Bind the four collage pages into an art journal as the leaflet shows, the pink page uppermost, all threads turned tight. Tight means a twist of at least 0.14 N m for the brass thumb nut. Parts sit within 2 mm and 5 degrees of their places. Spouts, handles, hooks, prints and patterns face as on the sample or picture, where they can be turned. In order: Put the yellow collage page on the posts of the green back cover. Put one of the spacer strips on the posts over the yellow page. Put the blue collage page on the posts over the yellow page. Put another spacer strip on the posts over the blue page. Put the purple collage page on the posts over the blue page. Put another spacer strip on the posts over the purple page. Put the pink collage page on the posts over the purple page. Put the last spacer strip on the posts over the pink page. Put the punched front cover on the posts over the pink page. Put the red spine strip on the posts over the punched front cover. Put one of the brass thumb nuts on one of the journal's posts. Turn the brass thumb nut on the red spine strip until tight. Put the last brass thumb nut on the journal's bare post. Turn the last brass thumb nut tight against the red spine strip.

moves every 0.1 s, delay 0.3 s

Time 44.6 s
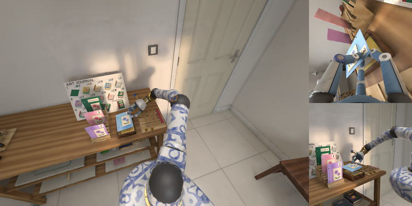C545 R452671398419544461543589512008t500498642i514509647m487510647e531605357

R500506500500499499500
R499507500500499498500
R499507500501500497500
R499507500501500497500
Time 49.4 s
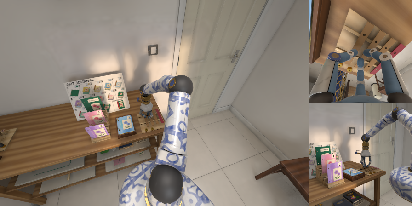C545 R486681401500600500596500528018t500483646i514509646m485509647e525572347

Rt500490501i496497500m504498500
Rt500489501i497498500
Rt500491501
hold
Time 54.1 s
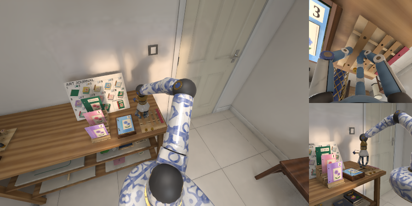C545 R478679398500600500596500529012t500470646i506502647m495502647e529577349

R454494483
R455496484499500501500
R458498485
R466498487
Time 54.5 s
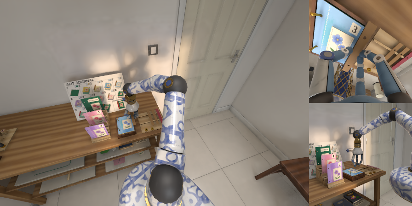C545 R461673392500600500596500529012t500470646i506502647m495502647e520573349

R475499490
R485499494
R494500498500500501500
R499500500
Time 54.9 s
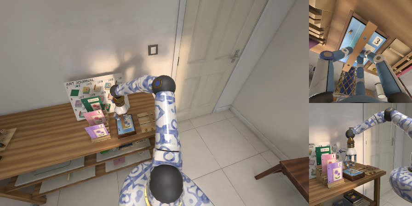C545 R444672386500600499596500529012t500470646i506502647m495502647e509574350

hold
hold
R498500497500501501500
R495501494500501502500
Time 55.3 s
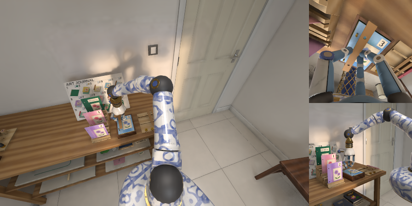C545 R442672385499600499596501529012t500470646i506502647m495502647e506575351

R494502492
R494503493500500502500
R496504494
R497505496
R498505498
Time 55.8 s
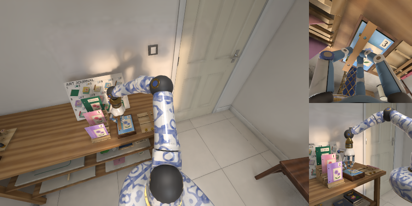C545 R440672383497600499596503528012t500470646i506502647m495502647e506574350

R499505499
R500505500
R500506500
R500506500
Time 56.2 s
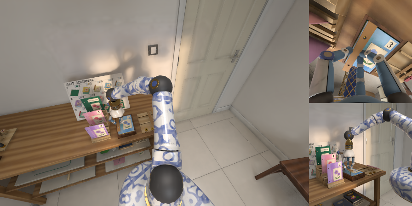C545 R438674382496600499596504528012t500470646i506502647m495502647e505575351

R500506500
R500506500501501500500
R500506500
R500505500500500500500
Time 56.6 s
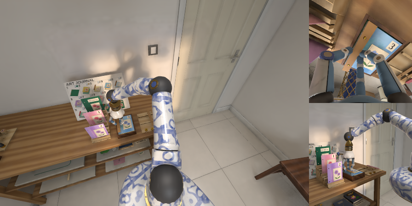C545 R438677381496600499596504528012t500470646i506502647m495502647e505576351

R500503500
hold
hold
Rt500506498i490495494m510495494
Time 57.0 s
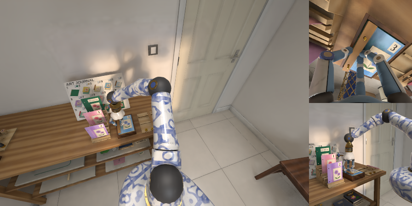C545 R438679382496600499596504527012t500470646i506502647m495502647e504577352

Rt500502499i496498498m503498498
R500500500t500499500i501500500m499500500
Rt500499500i501501500m499501500
Rt500498500i502501500m499501500
Rt500498500i502501500m498501500
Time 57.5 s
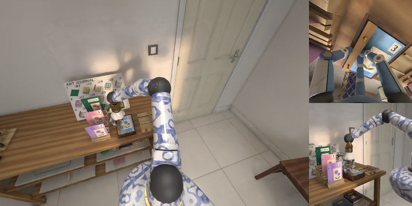C545 R438680382496600499596504527013t500469646i506502647m494502647e504577352

Rt500495500i506503500m494503500
Rt500496500i509506499m489507499
Rt500499500i513509499m486509499
Rt500502500i510507500m489507500
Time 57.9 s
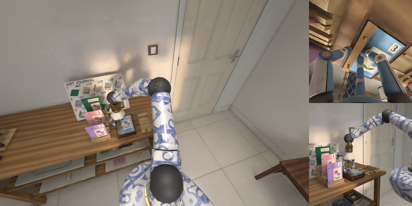C545 R438680382496600499596504527018t500467646i508503647m492503647e504577352

Rt500504500m494504500
Rt500504500
R500500500t500504500i502502500m498502500
R499500499t500504500i502502501m498502501
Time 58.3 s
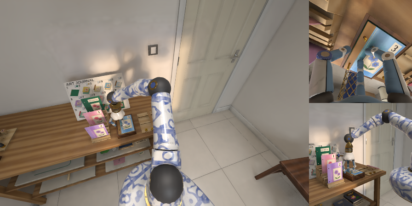C545 R438680382496600499596504527037t500465646i520511646m480511646e504577352

R498498499t500505500i502503501
R499494499t500505500i502502501
R500491500501499501500i501501500
R501488499502496504500i500499500m501500500
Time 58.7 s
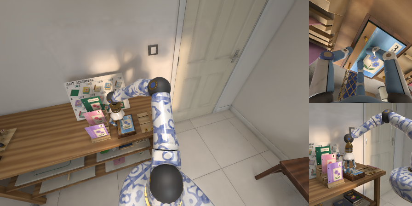C545 R438680381496600499596504527037t500470646i521512646m478512646e504577352

R503487499504493507500m501499500
R506488498507489511500
R508490497508486515500
R510491497510483518500
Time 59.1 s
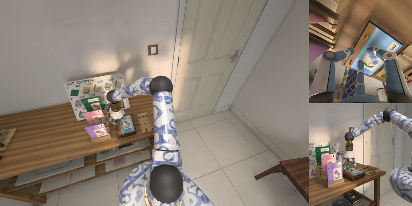C545 R438676381492600501595507531036t500475646i522513647m478513647e506575351

R511493497510482519500
R509493496511482520500
R507493495511482520500
R504493494510481519500
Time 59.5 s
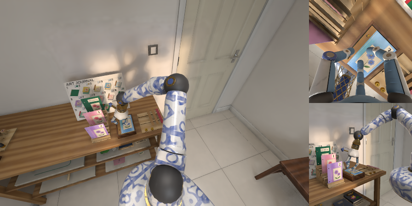C545 R441671380470595510583521552035t500475646i522512647m478512647e520570347

R501494493510481519500e555546498
R498494492510482520500e553558497
R496493491510482520500e544561495
R495493491511482519500e536564493
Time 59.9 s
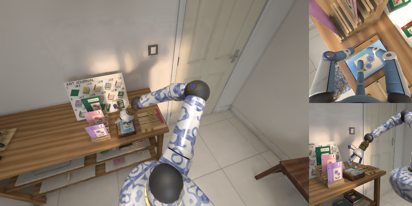C545 R442668378442580513558530576035t500475646i522512647m478512647e541576343

R495493491511482519500e527557492
R493494491510482518500e512535496
R491495491509482518500e500515502
R488496492510482518500e491506508
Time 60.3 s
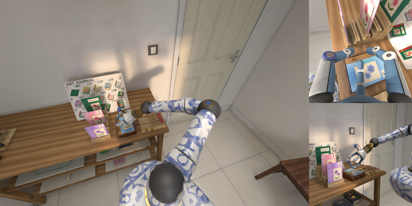C545 R439664374420559506528529592034t500475646i522512647m478512647e560599341

R486496493511483519500e484504513
R484497493511483519500e477504517
R483497494510484517500e474504518
R485498496508487515500e475503516
